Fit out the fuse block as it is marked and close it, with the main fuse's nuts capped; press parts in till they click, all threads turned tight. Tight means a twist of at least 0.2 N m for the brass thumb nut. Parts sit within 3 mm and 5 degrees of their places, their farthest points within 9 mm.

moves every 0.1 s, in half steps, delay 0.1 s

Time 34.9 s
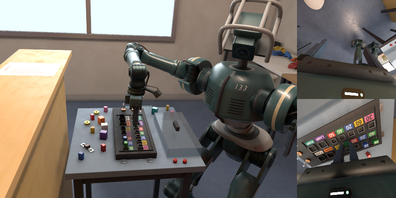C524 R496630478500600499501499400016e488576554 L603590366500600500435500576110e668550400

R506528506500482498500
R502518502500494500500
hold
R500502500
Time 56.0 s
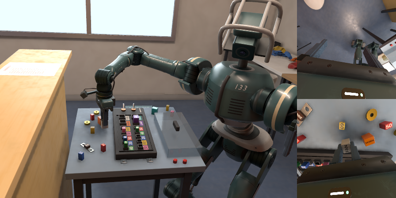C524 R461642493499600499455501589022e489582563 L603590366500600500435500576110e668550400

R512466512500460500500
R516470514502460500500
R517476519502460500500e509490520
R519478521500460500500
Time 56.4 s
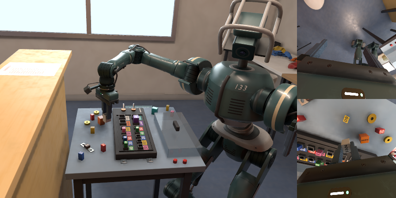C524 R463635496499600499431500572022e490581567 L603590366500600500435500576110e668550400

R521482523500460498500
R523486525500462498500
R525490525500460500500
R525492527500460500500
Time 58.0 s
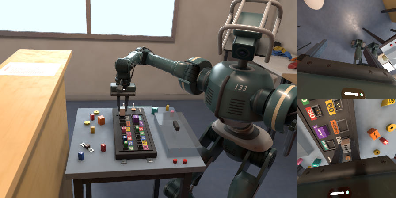C524 R478635512500600499401499485022e498588585 L603590366500600500435500576110e668550400

hold
hold
R500504500
R500512502
R500520502
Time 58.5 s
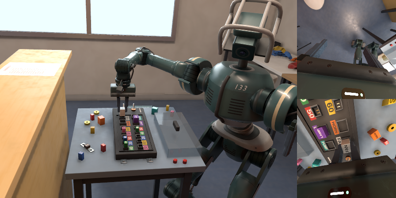C524 R478636512500600499401500485022e498588585 L603590366500600500435500576110e668550400

R500524500
R500526500
R500532498
R500536498
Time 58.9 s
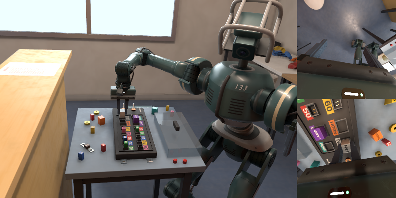C524 R478639512499600499401499485022e498589585 L603590366500600500435500576110e668550400

R500538500
R500538500
hold
hold
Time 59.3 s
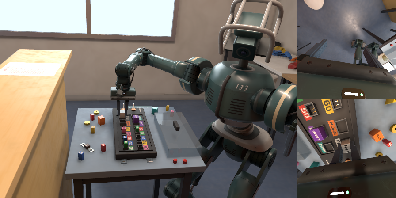C524 R478640512499600499401499485022e498589585 L603590366500600500435500576110e668550400

hold
R500514498
R500500498500500498510
R500498498500498498509
hold
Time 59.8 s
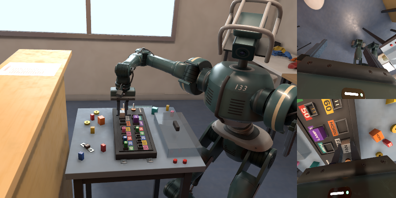C524 R478640512499600499401499485027e498589585 L603590366500600500435500576110e668550400

R502498500
R500496500e502490502
R498480500500498500500
R492464500500494500500
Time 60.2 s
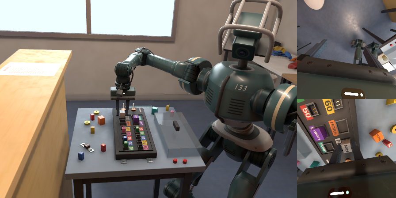C524 R478639512500600499401500484031e498588585 L603590366500600500435500576110e668550400

R466464505500484500497
R432472510500474500500
R408486511500470500500
R400498513500470500500
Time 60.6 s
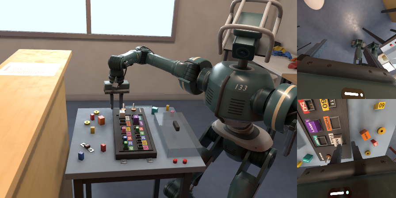C524 R469632513500600499404500471028e497586584 L603590366500600500435500576110e668550400

R396508513500468500500
R400518513502468500500
R418528510502468502500
R442536506500470502500
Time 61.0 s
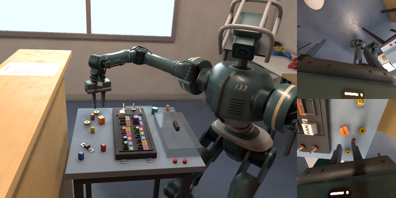C524 R450634516501600499412501453028e494585577 L603590366500600500435500576110e668550400

R468534503500478502500
R488528502500486502500
R498516500
hold
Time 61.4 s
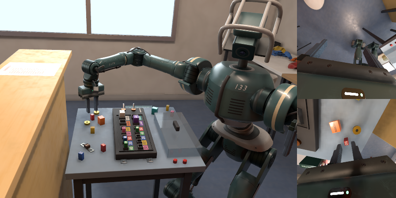C524 R442641516500600500421500438028e492586574 L603590366500600500435500576110e668550400

R500500500500500500500
hold
R500502500
R500516500500502500500
R502530500500504500500e500500500
R502532500
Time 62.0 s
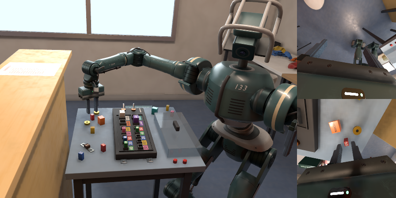C524 R442642516500600500421500438028e492587574 L603590366500600500435500576110e668550400

R500522500
R500514500
hold
R500502500
